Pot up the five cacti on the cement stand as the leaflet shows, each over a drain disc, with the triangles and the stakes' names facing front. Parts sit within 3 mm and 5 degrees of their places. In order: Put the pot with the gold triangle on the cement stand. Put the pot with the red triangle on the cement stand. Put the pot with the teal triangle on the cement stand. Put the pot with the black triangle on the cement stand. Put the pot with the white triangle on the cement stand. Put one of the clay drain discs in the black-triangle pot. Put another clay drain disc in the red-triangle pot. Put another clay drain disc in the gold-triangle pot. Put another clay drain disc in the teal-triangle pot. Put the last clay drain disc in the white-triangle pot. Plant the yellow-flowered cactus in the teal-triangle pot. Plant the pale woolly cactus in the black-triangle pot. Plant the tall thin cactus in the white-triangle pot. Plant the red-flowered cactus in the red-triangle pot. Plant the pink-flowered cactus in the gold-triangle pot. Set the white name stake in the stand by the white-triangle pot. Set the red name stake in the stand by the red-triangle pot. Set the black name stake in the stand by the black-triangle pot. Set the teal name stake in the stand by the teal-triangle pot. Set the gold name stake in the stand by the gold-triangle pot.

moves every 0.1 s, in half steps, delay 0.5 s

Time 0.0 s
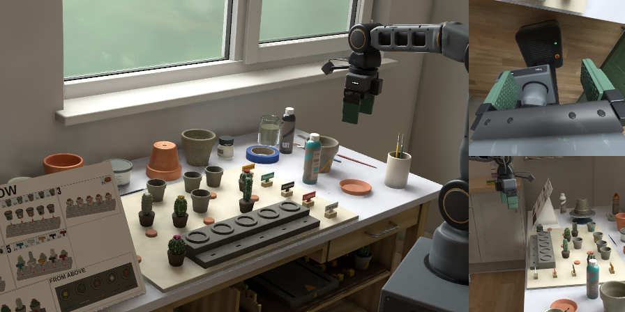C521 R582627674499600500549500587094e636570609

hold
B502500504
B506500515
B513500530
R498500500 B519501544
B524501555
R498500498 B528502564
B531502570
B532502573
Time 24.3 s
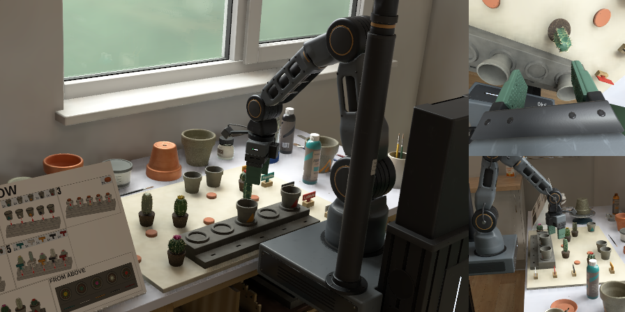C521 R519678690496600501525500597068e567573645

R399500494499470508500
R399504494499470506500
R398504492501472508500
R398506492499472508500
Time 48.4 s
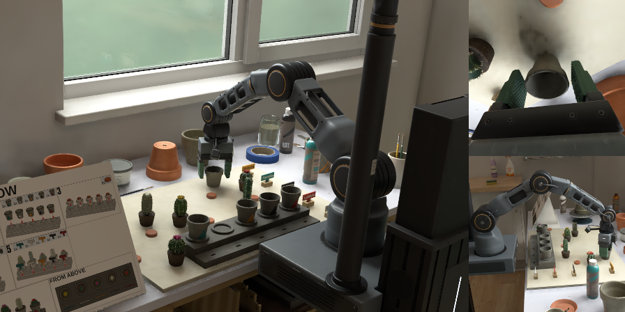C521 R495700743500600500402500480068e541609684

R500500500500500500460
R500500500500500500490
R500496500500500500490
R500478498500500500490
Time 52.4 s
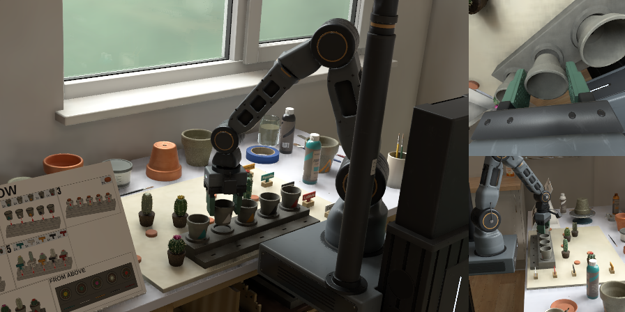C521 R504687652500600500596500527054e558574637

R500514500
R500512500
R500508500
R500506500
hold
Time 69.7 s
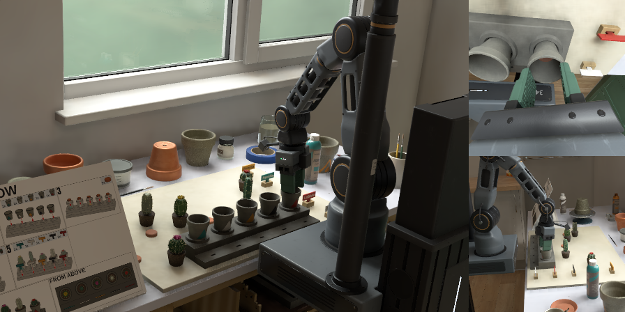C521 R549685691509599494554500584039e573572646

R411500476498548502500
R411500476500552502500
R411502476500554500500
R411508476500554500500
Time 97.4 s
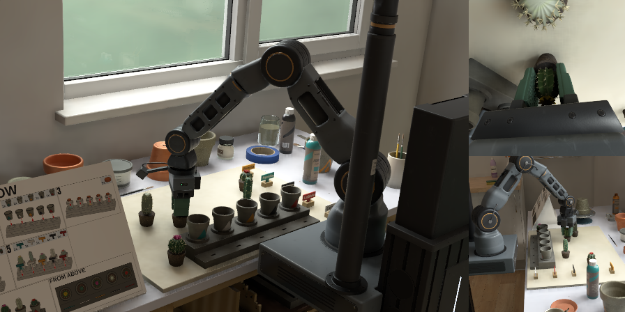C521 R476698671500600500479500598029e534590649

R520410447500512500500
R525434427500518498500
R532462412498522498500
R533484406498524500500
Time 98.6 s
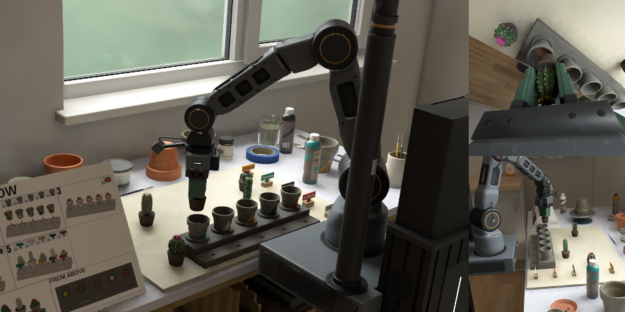C521 R488672639500600500505500600029e557574633

R502512498
R502530498
R502544498
R502544500
R500532500
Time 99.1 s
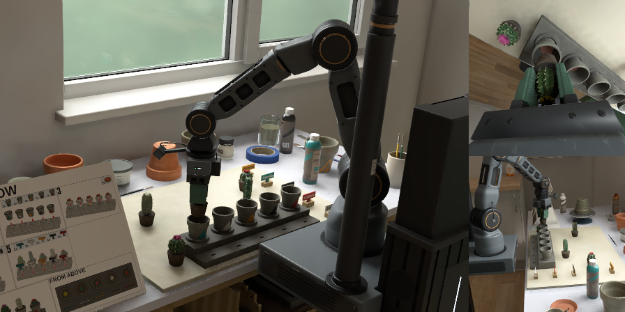C521 R488673638500600499505501600029e557574633

R500520500
R500514500
hold
hold
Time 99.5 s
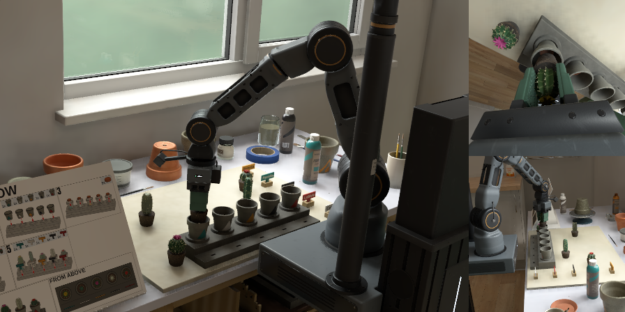C521 R489680638500600500506500600029e552576633

hold
R500502500500500500512
hold
hold
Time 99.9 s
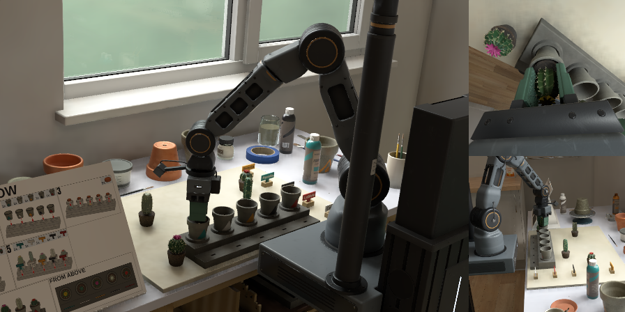C521 R489685638500600500506500600029e550577633

hold
hold
R500500500
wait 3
R500480502500500500513
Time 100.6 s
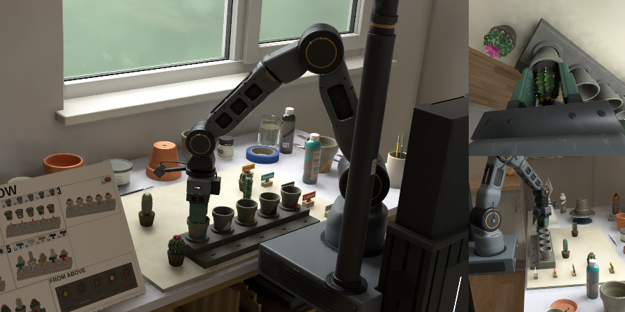C521 R489685638500600500506500600041e550577633

R500458502
R500442502
R495440503
R476452522500504500500
R454470542500508500500
R438486560500512498500
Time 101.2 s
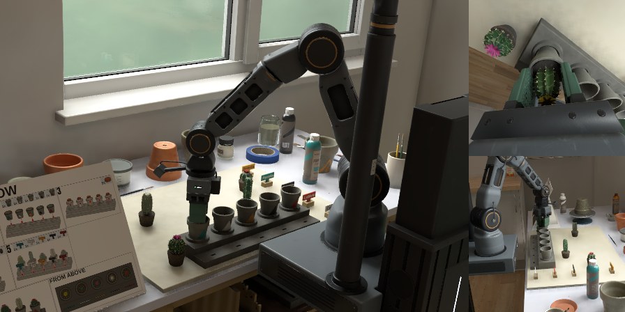C521 R489682638500600500505500600041e553576633

R431494567500516500500
R429498568500518500500
R429504568502518500500
R429516566502518500500
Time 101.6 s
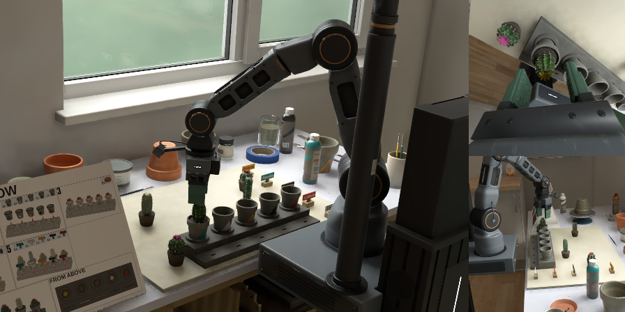C521 R485671641500600500507500600054e555575634

R432528563500516500500
R441542554500514502500
R453552544502510502500
R473548524
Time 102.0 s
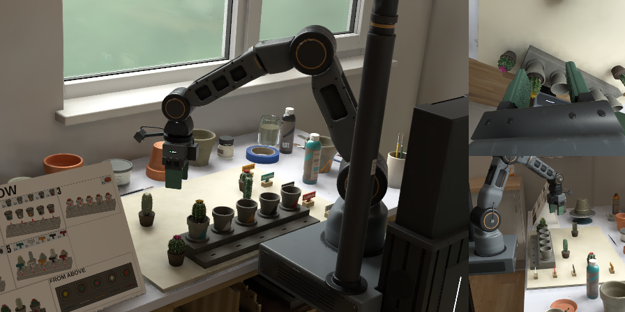C521 R472669654500600499518501598054e545580638

R488538508
R498520502
R500508500
hold
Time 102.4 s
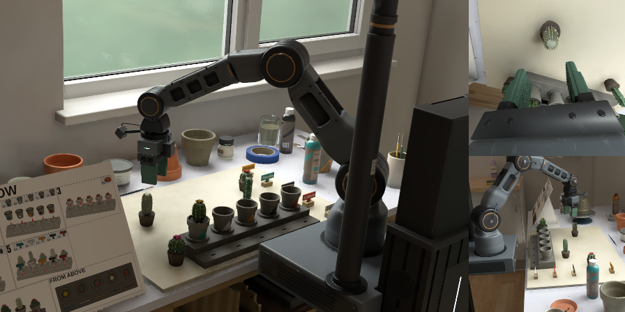C521 R456676668500600499530501595054e529593647

hold
R502506498
R503518496
R502538498
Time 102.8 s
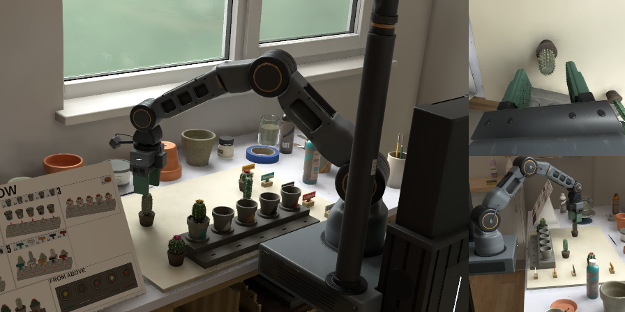C521 R454683670500600500531500595054e527596648

R500554500
R500552500
R500538500
R502526500
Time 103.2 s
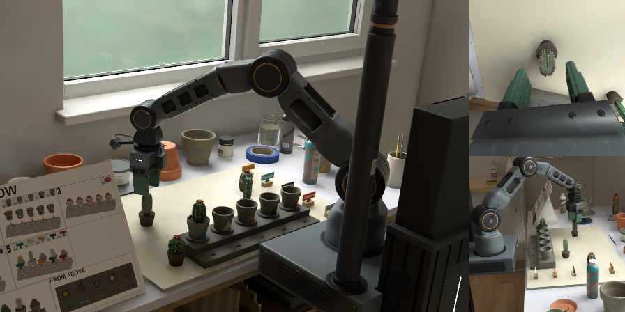C521 R454684670500600500531500595054e526596648

R500518500
R500510500
hold
hold
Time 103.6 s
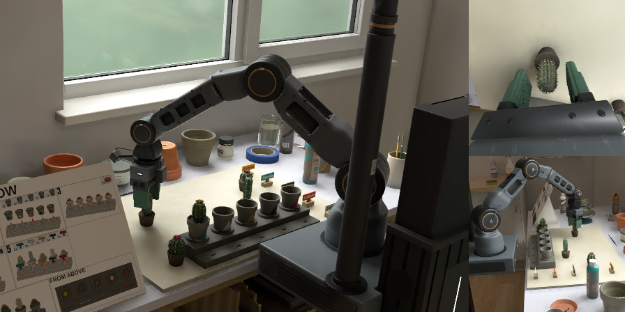C521 R454694670500600500531500595054e523600649

R500498500500500500460
R500500500500500500460
R500500500500500500460
hold
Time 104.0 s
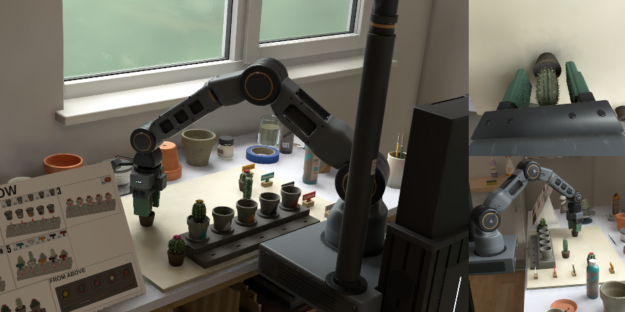C521 R454697670500600500531500595054e522602649

R500500500500500500460
R500500500500500500460
R500500500500500500466
hold
R500496500
R502476500
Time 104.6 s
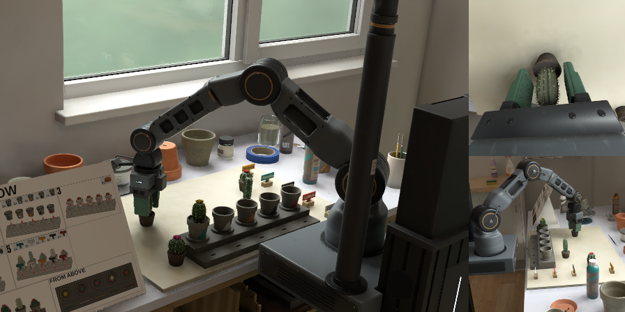C521 R454697670500600500531500595039e522602649

R510452502
R532430504500502500500
R554420506500504500500
R578426508500506500500
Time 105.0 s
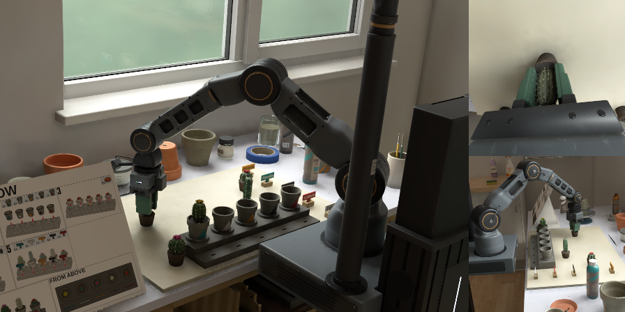C521 R454697670500600500531500595025e522602649

R592438509498508498500
R602452508498510498500
R606464509500510498500
R610474510500512498500
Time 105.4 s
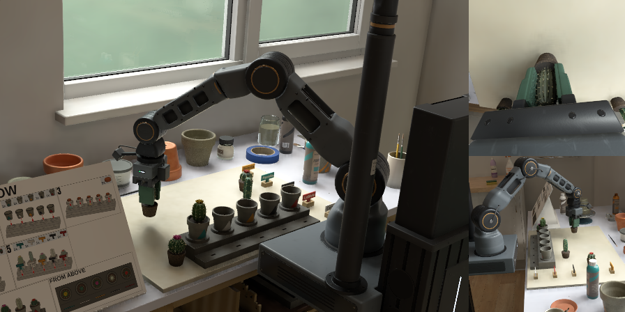C521 R457688670500600500532500595025e527596648

R610482510500512498500
R612490510500512500500
R612496510500514500500
R612498510498514498500
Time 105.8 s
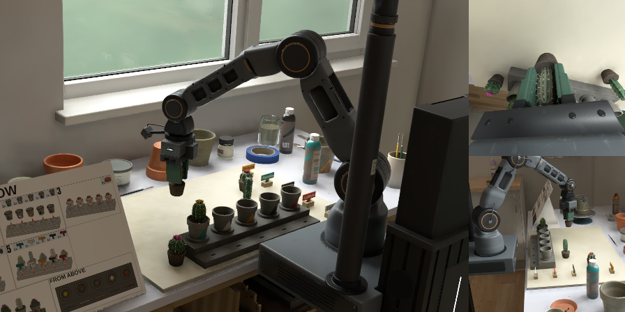C521 R479674672500600500538500593025e548579645

R612500510498512498500
R610502510500508498500
R600506508500508498500
R568512504
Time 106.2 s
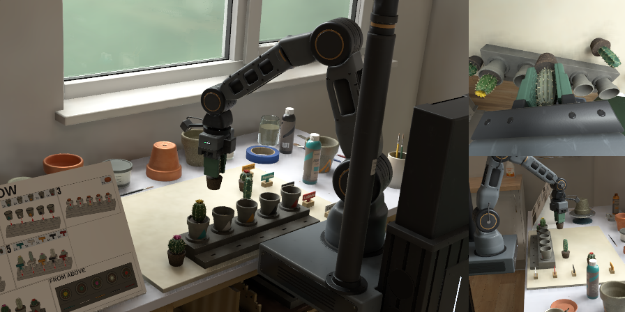C521 R502670675499600500546500589025e566572640

R538518503
R516514503
hold
hold
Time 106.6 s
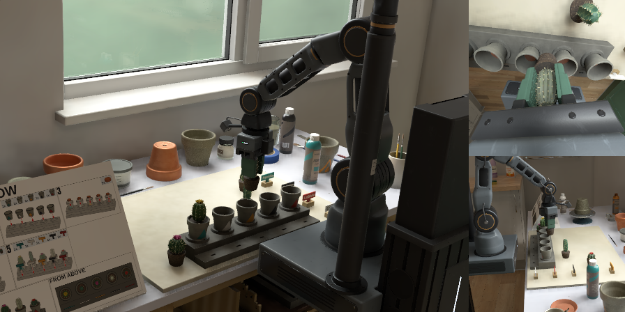C521 R526671677499600500553501585025e579570633

hold
hold
R502504502
R502512502
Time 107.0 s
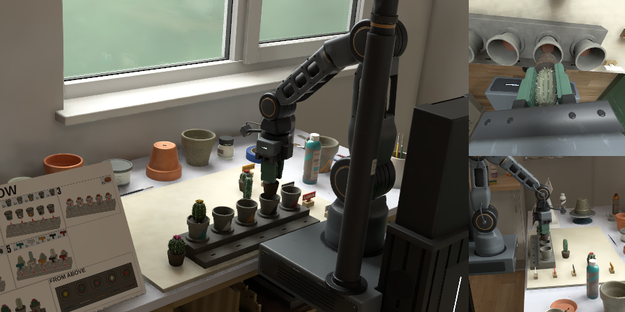C521 R533673678500600500554500584025e580570632

R500528502
R500542500
R500542500
R500530500
R500518500
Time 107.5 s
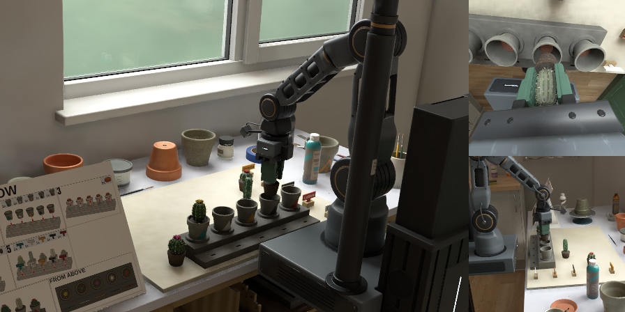C521 R534675679500600500554500584025e579570633

R500514498
hold
hold
hold
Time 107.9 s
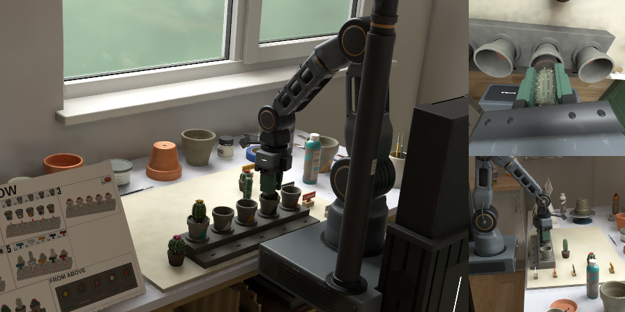C521 R533683679500600500554500584025e574571638

R500500500500500500510
R500500500500500500509
hold
hold
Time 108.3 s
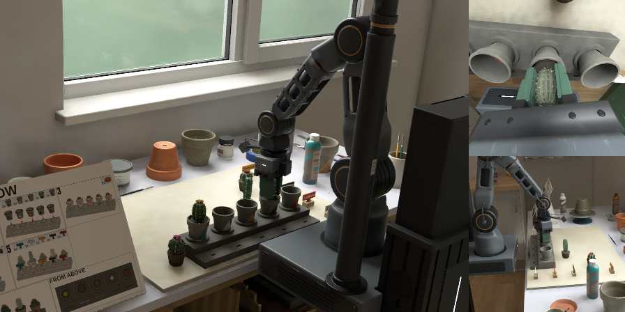C521 R533685678500600500554500584025e573571639

hold
hold
hold
hold
R500480500500500500520
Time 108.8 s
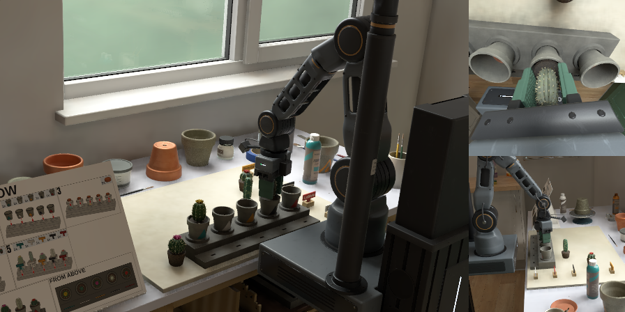C521 R533685678500600500554500584034e573571639

R500458500
R500442502
R497436506500504500500
R488448520500516500500
R477466536500532500500
R469484549500550500500
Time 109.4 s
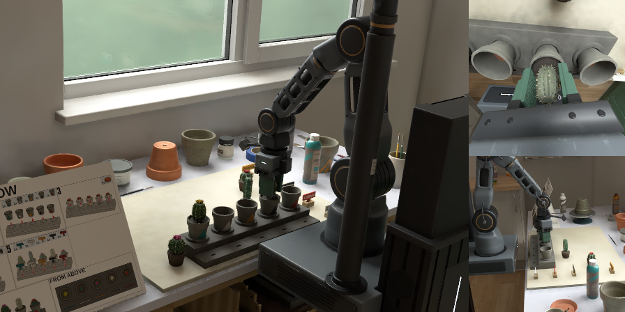C521 R533680678500600500554500584040e576571636

R466494553500562500500
R466504555500566500500
R466514555500562500500
R469530549500552500500
